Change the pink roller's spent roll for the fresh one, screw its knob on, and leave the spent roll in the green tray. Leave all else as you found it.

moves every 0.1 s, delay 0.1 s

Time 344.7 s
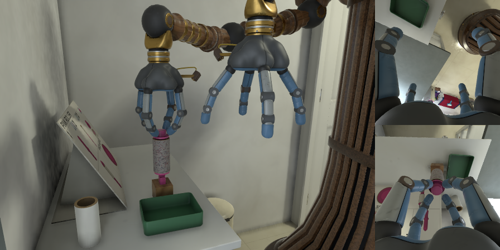C514 R481544419501600500450500413040t500471679i530500679m500530679r471500679e544473503 L538530390499600500501500600195t500610679i610500679m500390679r390500679e618447323

R502498502500546500500
R502499501500547500500
R502499501500547501500
R502499502500547500500e503499494
R502500502500546500500
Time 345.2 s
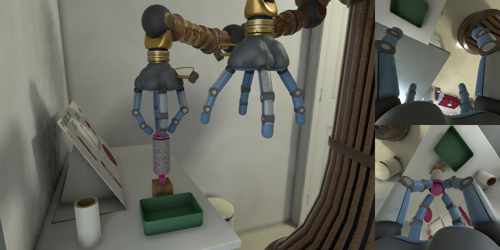C514 R481543419500600500401500485040t500471679i530500679m500530679r471500679e545475503 L538530390499600500501500600195t500610679i610500679m500390679r390500679e618447323

R502500502500546500500
R503500502500547500500
R501500502500547501500
R501499502500534501500
R502499502500515500500
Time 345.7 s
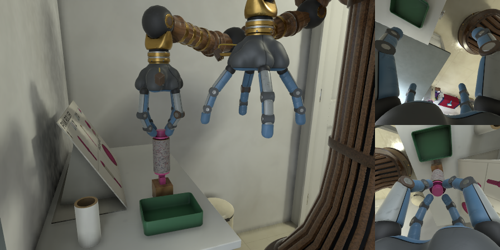C514 R481544419500600500427500569040t500471679i530500679m500530679r471500679e546478502 L538530390499600500501500600195t500610679i610500679m500390679r390500679e618447323

hold
hold
Rm500499500r501500500
Rt500505500i495500500m500494500r506500500
hold
Rt500505500m500494500r506500500
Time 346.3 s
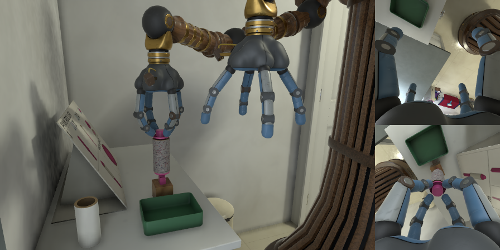C514 R481544419500600500437500578037t500472679i529500679m500529679r472500679e547478501 L538530390499600500501500600195t500610679i610500679m500390679r390500679e618447323

Rt500505500i495500500m500495499r505500499
Rt500501500i499500500m500497499r503500499
Rt500504498i494500497m500492496r508500496
Rt500507495i488500493m499486492r514500492
Rt500509495i487500493m499485492r515500492
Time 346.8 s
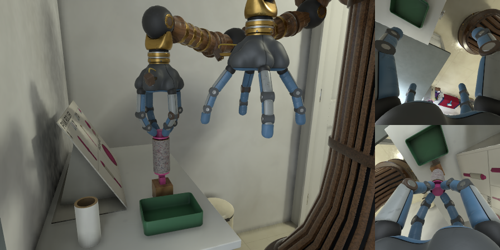C514 R481544419500600500437500578025t500478678i523500678m501522679r478500679e547478502 L538530390499600500501500600195t500610679i610500679m500390679r390500679e618447323

R502498501500487500500e499488497
R502498502500468500500m499487493
R501498503500457500500t500509495i486500493m500485492r515501492
R502498502499454500500t500511494i484499491m500483490r518502490
R502498501499454500500t500512493i482499490m500481489r520502489
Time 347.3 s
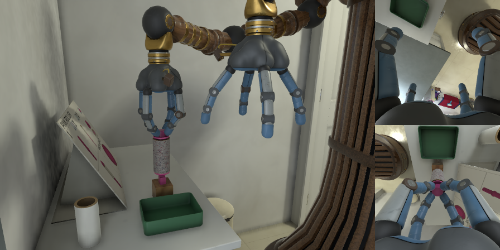C514 R481544419500600500407500538024t500478678i522500677m500521678r479499678e546476502 L538530390499600500501500600195t500610679i610500679m500390679r390500679e618447323

R502498501500454500500i483499490e500489495
R502498501500453500500
R501498502500453500500
R502498502500454500500
R502498501500454500500
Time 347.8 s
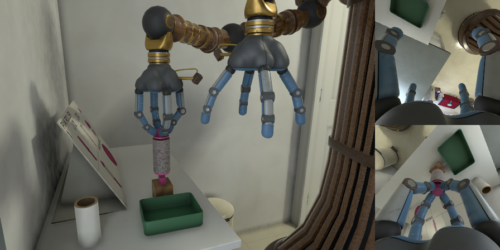C514 R481544420500600500413500451023t500479677i521500677m500521678r479499678e544474503 L538530390499600500501500600195t500610679i610500679m500390679r390500679e618447323

R502498501500453500500
R502498502500453500500e500491494
R502498502500454499500
R501498502499454499500
R502498501499454500500
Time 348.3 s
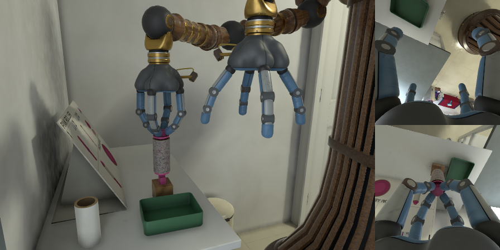C514 R481544419501600501483501401023t500479677i521500677m500521678r479499678e544471503 L538530390499600500501500600195t500610679i610500679m500390679r390500679e618447323

R502498502500454500500
R502498502500453500500
R502498502500453500500e501492497
R502498502500454500500
R502498502500454500500
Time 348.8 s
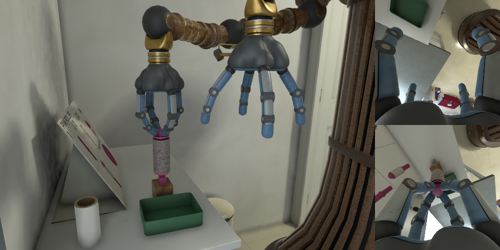C514 R481544420500600501567501426023t500479677i521500677m500521678r479499678e543470504 L538530390499600500501500600195t500610679i610500679m500390679r390500679e618447323

R502498501499453500500
R502498502499453500500
R502498502500454500500
R502498501500454500500e502492493
R502498501500454500500
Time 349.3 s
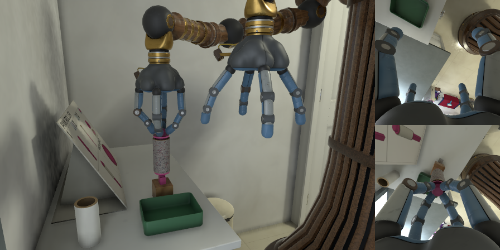C514 R481544419500600500600500505023t500479677i521500677m500521678r479499678e542469505 L538530390499600500501500600195t500610679i610500679m500390679r390500679e618447323

R502498502500453500500
R502498502500453500500i484498491m501481489r520503488e501491495
R502498502499457500500e498484496
R501498502499474500500
hold
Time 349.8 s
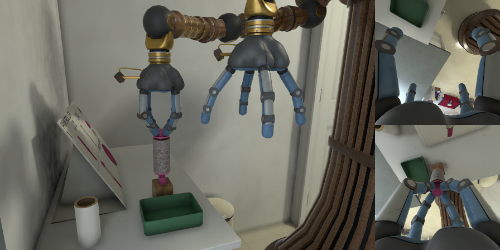C514 R481544419500600500563500578023t500479677i522500677m501521678r479500678e541464506 L538530389499600500501500600195t500610679i610500679m500390679r390500679e618447323

R502498502500499500500t500509495i486499493m500484492r516502491
Rt500507496i489499495m500487494r513502493
Rt500506497i492499496m500490495r510501495
R501498502500503500500t500502499i497500498m500496498r504500498
R501498502500506500500t500499500i500500499m500500499r499500500
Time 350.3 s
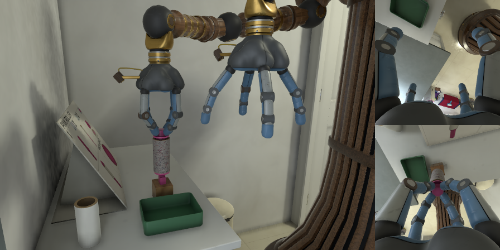C514 R481544419500600500561500579024t500478677i522500678m501522678r479500678e540463506 L538530389499600500501500600195t500610679i610500679m500390679r390500679e618447323

R502497502499510500500i501500500m500501500
R502497502499517500500t500499500i501500500m500502500r499500500
R502497502500530500500t500498500i502500500m500502500r498500500e503497492
R502498501500541500500t500497499i503500499m500503499r497500499
R502498501500546501500t500497500i503500500m500503500r496500500
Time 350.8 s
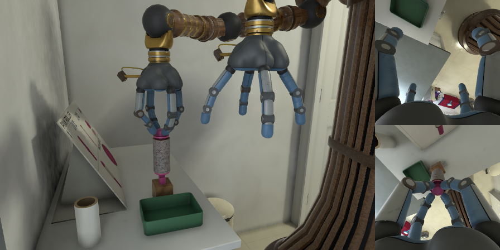C514 R481543419500600500586500551029t500476678i525499678m501524678r476500678e540463506 L538530390499600500501500600195t500610679i610500679m500390679r390500679e618447323

R503500502500547500500t500497500m499503500r496500500
R502499502500547500500t500497501i502500501m499503501r496500501e509515488
R502499502500546500500i502500501m499503501
R503502502500547500500i502500501
R501500502500547500500t500499501
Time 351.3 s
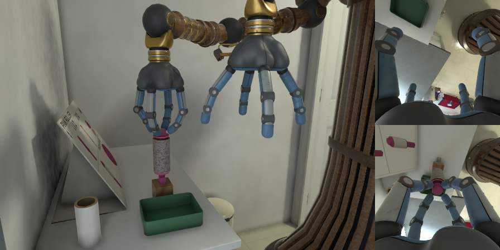C514 R481543419500600500593500464038t500471678i528499678m500529679r471500678e542468505 L538530389499600500501500600195t500610679i610500679m500390679r390500679e618447323

R502499501500546500500
R503499501500546500500
R502499502501547500500
R502499502500547500500
R502498502500547500500
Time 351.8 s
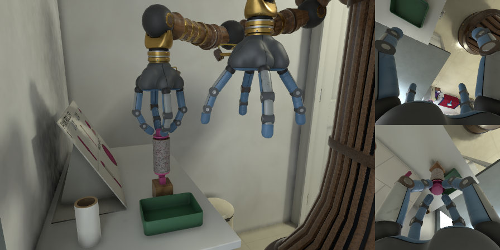C514 R481543419500600501529500404039t500470679i529499678m500529679r471500679e543471504 L538530390499600500501500600195t500610679i610500679m500390679r390500679e618447323

R501498502500547500500e504498493
R502499502500546500500
R502499502500546500500
R502499502500547500500
R502499501500547500500
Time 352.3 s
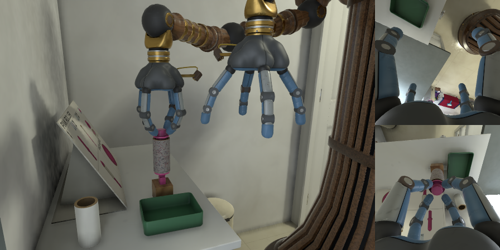C514 R481543419501600500443500418039t500470679i529499678m500529679r471500679e544473504 L538530390499600500501500600195t500610679i610500679m500390679r390500679e618447323

R502499501500547500500e504498493
R502499502500546501500
R501498502500546501500
R502499502500547500500
R503500502500547500500
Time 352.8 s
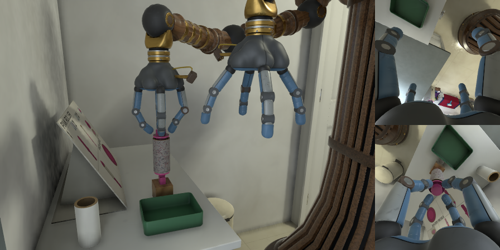C514 R481543419500600500400500494039t500470679i529499678m500529679r471500679e545475503 L538530390499600500501500600195t500610679i610500679m500390679r390500679e618447323

R502501502500547500500e504499494
R502500502500547500500
R501499502500546501500
R502500501500534501500
R502499502500515500500
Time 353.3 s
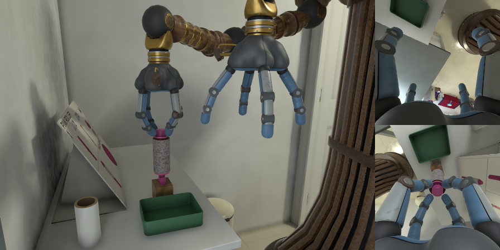C514 R481544419500600500432500573039t500470679i529499678m500529679r471500679e546477502 L538530390499600500501500600195t500610679i610500679m500390679r390500679e618447323

hold
hold
Rt500501500
Rt500505500i496501500m500495500r504500500
R502499501t500505500
Rt500505500i496500500m500495500r505500500
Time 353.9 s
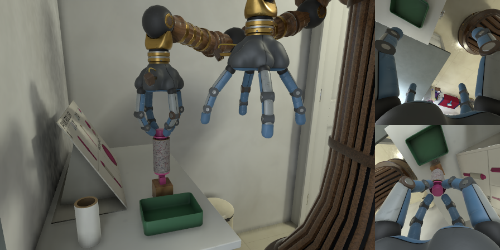C514 R481544420500600500437500577035t500473679i527500679m500527679r472500679e547478502 L538530390499600500501500600195t500610679i610500679m500390679r390500679e618447323

Rt500505500i496500500m500495500r505500500
Ri496500500m500496500r505500500
Rt500502499i498500499m500497499r502500499
R502499502t500506496i492500495m500490494r509500495
Rt500510493i486500492m500484490r515500491
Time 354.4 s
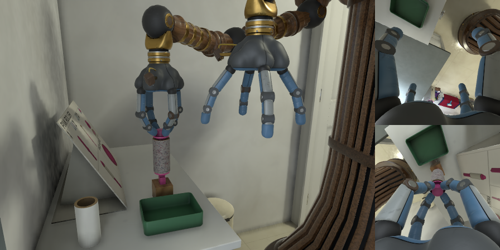C514 R481544419500600500437500577026t500478679i523500678m500523679r477500679e547478501 L538530390499600500501500600195t500610679i610500679m500390679r390500679e618447323

R502499502499488500500t500509495i489500494m500487493r513500493e498492498
R502498502499468500500m499487493
R501497502500457500500t500510495i487500493m499485492r514500492
R501498502500454500500t500512494i485500492m499483491r516500491
R502498501500453500500t500514492i483500490m499481489r519500489e500490496
